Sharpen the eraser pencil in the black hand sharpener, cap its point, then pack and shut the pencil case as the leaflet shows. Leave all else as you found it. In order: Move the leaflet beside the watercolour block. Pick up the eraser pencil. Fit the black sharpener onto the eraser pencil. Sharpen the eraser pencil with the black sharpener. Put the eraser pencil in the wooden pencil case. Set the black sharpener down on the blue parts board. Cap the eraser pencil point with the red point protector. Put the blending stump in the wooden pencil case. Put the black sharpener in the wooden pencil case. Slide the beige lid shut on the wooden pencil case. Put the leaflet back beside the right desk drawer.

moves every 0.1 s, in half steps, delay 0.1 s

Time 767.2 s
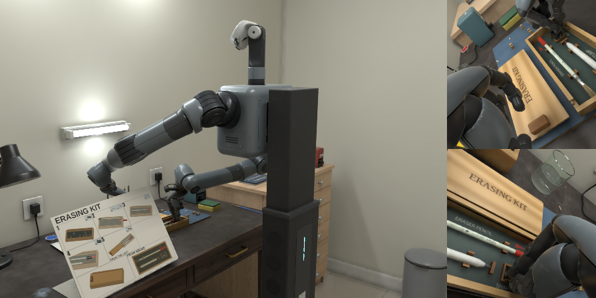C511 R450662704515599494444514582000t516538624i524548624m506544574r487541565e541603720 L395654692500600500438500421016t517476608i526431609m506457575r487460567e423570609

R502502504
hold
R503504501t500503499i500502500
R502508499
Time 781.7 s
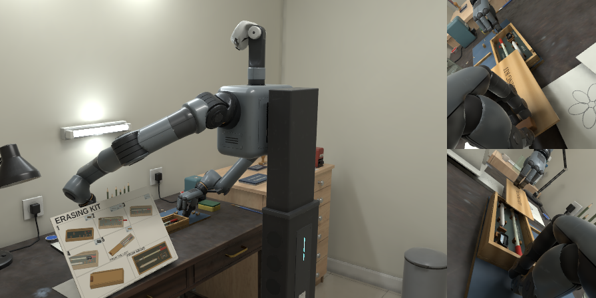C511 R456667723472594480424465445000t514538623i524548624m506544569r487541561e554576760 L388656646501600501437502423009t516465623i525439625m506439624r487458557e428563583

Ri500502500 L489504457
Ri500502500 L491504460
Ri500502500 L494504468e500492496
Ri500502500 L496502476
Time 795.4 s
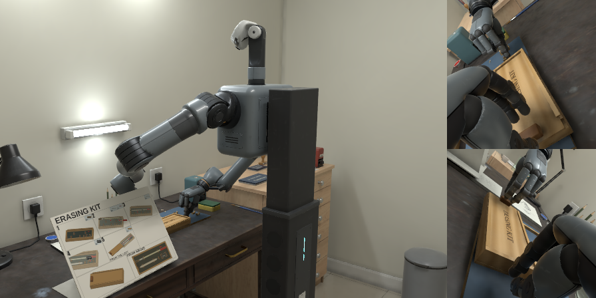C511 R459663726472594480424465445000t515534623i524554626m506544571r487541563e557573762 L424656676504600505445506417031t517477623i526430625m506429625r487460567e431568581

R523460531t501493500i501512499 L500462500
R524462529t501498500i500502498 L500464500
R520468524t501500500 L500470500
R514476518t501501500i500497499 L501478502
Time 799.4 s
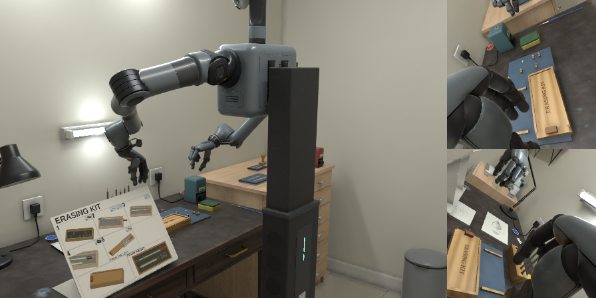C511 R471613740471594481421465449016t517523623i526570625m506544575r487541566e570524767 L418608660507599490473492404040t517481623i526425625m506425625r487460567e432516571

R525486526500506500500 L471488421474454496500
R524484529500506500500 L469488422475454498500
R523484527500508500500 L469490422477456497500
R525484526500508500500 L469490420476454495500
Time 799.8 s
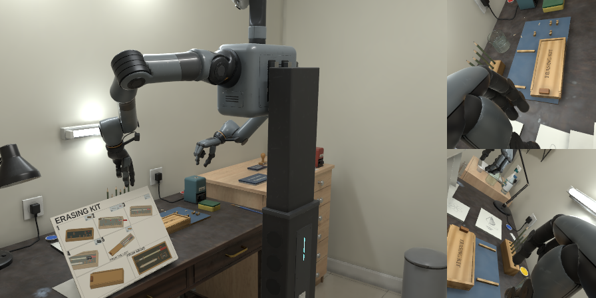C511 R476610746469594483419465453016t517523623i526570625m506544575r487541566e577520767 L411606642516596476508474404040t517481623i526425625m506425625r487460567e435504565

R525484526500508500500 L469488420474454496500
R523486527500508500500 L470490417474454496500
R523486527501506502500 L470490417474456496500
R524484529499506503500 L469490420474456496500
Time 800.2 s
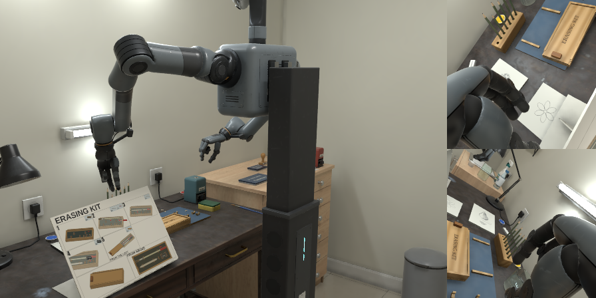C511 R481607752468594485416465458016t517523623i526570625m506544575r487541566e583516766 L405603623530589467538457418040t517481623i526425625m506425625r487460567e437494563

R524484529498508501500 L469490420475454498500
R522486525500508500500 L471490425477458497500
R517488519 L478490440481468497500
R512494512500502500500 L485494461488478499500
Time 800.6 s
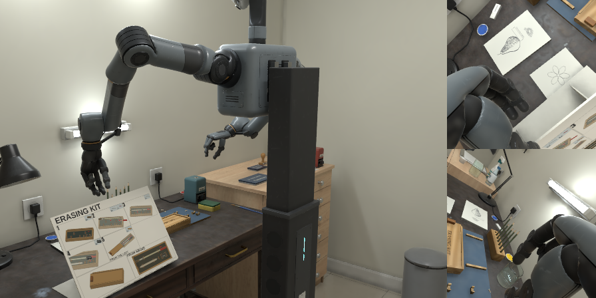C511 R486603758467593487414464463016t517523623i526570625m506544575r487541566e588512765 L399601607544582463560443443040t517481623i526425625m506425625r487460567e439488562

R505498506500502500500 L492498482
R501500502
hold
hold
L504510498500502500500t500498500i500501500m500502500
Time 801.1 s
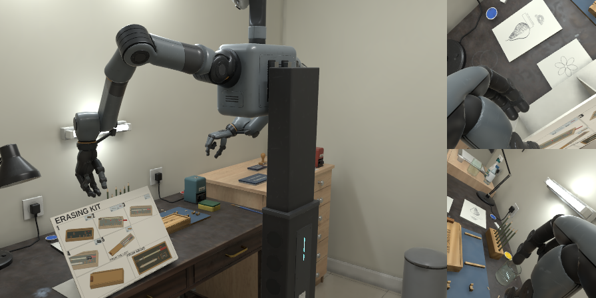C511 R487603759466593487414464464016t517523623i526570625m506544575r487541566e589511765 L398601603546581464563441450040t517481623i526425625m506425625r487460567e439487562

L508520494500504500500t500492499i500504499m500504499r500500499
L512528492500506500500t500496500i500505500m500505500r500500501
L514534492t501487498i499507499m500507498r500500499
L515534489500502500500t500501500i500501500m500501500r500500501
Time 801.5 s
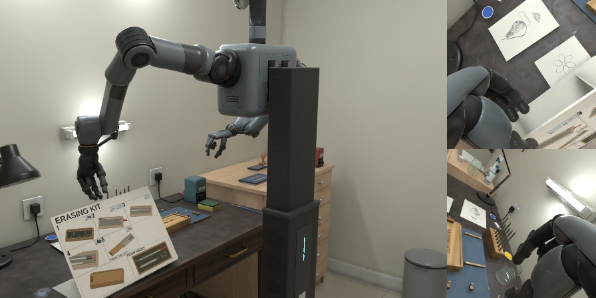C511 R487603759466593487414464464016t517523623i526570625m506544575r487541566e589511765 L399604602545581462562441448031t517476623i526429624m506429624r487460566e439489562

L514528487t500495499i500503499m500503499r500500499
L513522490t499505501i500498501m500498501r500500501
L510514493t500504501
L505506496
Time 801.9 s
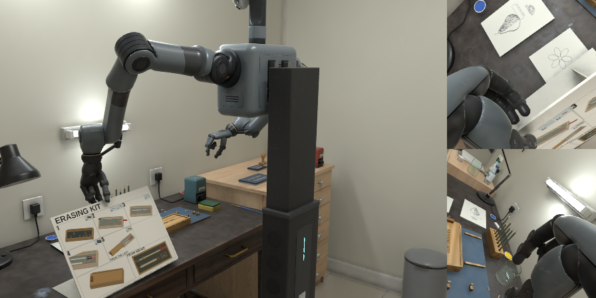C511 R487603759466593487414464464016t517523623i526570625m506544575r487541566e589511765 L402611600545581462561441447024t517472623i525432624m506432624r487460566e439492561

hold
L500500500
hold
Lt500497500i500504500m500503500
Lt500495500i499506500m500505500
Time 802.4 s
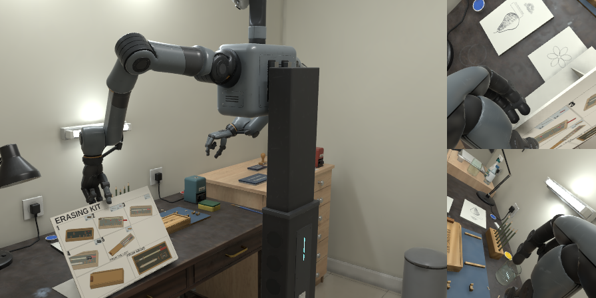C511 R487603759466593487414464464016t517523623i526570625m506544575r487541566e589511765 L402612599545581462561441448030t517476623i526430625m506430625r487460567e439493561

Lt500495500i499506500m500505500
Lt500496500i499506500m500505500
Lt500496500i499506500m500505500
Lt500496500i499507500m500505500
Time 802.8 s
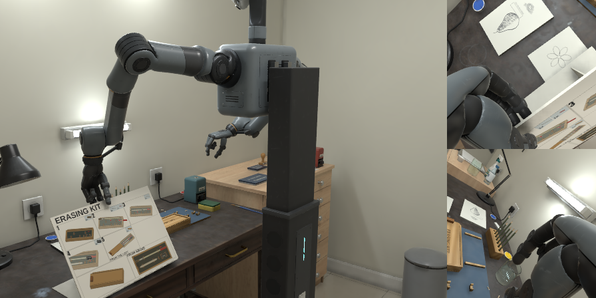C511 R487603759466593487414464464016t517523623i526570625m506544575r487541566e589511765 L403612599545581462561441448017t517471623i525438625m506437625r487460567e439493561

Lt500496500i499507499m500505500
Lt500496500i499507499m500505500
Lt500496500i499505500m500505500
Lt500496500m500505500
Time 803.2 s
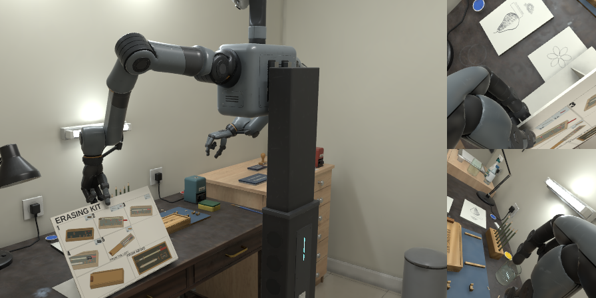C511 R487603759466593487414464464016t517523623i526570625m506544575r487541566e589511765 L402612599545581462561441448005t517466624i524446625m506443625r487460567e439493561

Lt500495500i500501500m500505500
L500500500t500493498i500505498m500503498r500500499
Lt502479491i499513494m500509494r500500497
Lt505467482i498519490m500515490
Lt506465480i498521489m500516490r500500497
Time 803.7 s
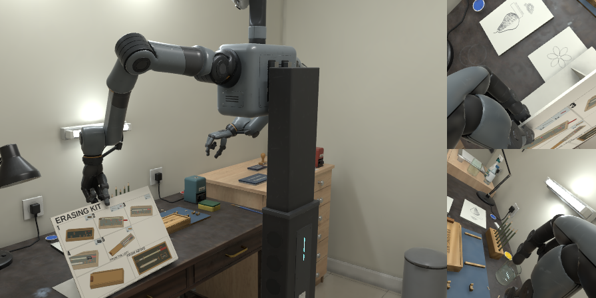C511 R487603759466593487414464464016t517523623i526570625m506544575r487541566e589511765 L402612599545581462561441447000t517462623i524448625m506447624r487459566e439493561

Lt506465481i498521490r500500497
Lm500516491r500500497
Lr500500497
Li498522489r500500497
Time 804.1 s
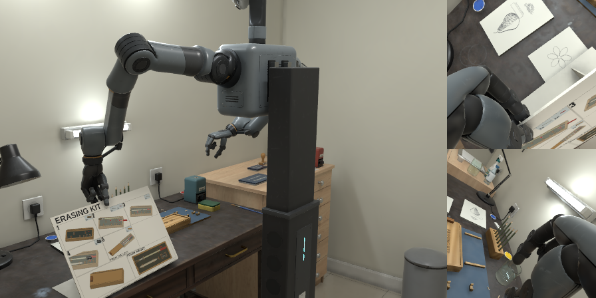C511 R487603759466593487414464464016t517523623i526570625m506544575r487541566e589511765 L402612599545581462561441447000t516461623i524448625m506448623r487459562e439493561

L500498500
L500490500r500499497
L500478500
L501464502
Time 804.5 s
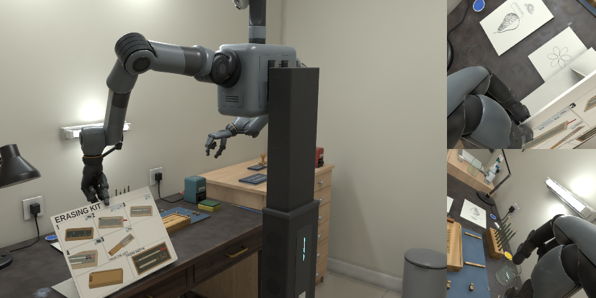C511 R487603759466593487414464464016t517523623i526570625m506544575r487541566e589511765 L402611599545581462561441447000t516462623i524448625m506448624r487459558e439492561

L506456508r500499499
L521464528
L535480548
L545492561
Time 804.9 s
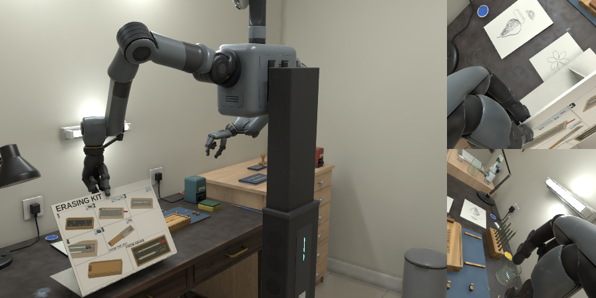C511 R487603759466593487414464464016t517523623i526570625m506544575r487541566e589511765 L404604602545581462562441447000t516462623i524448625m506448624r487458557e440485562

L550498568
L550500568
L550500568
L552500569
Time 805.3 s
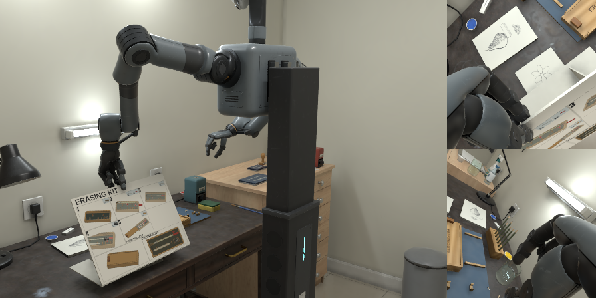C511 R487603759466593487414464464016t517523623i526570625m506544575r487541566e589511765 L415603616545581462561441447000t516462623i524449625m506448624r486458557e439488562

L552500569
L552500567e486548508
L552500567
L553500566
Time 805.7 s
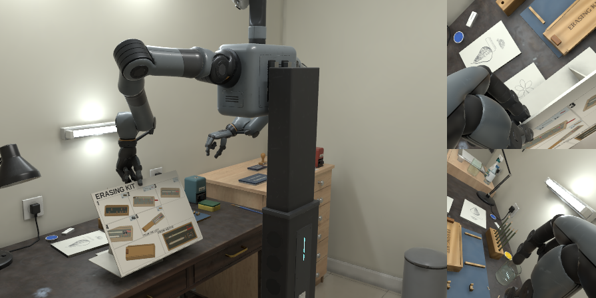C511 R487603759466593487414464464016t517523623i526570625m506544575r487541566e589511765 L426603630545581462562441448000t516462623i524449625m506448624r486458557e437498562

L555500565499500498500
L555500565
L555502565
L553502566
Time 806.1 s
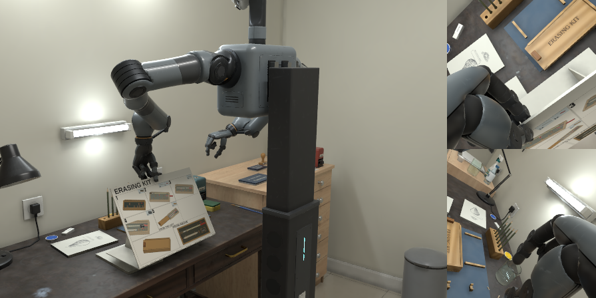C511 R487603759466593487414464464016t517523623i526570625m506544575r487541566e589511765 L438603645545581462562441448000t516462623i524449625m506448624r486458557e434512566

L553502564
L554502563500498500500t507465481m500514492
L555502565
L555502565
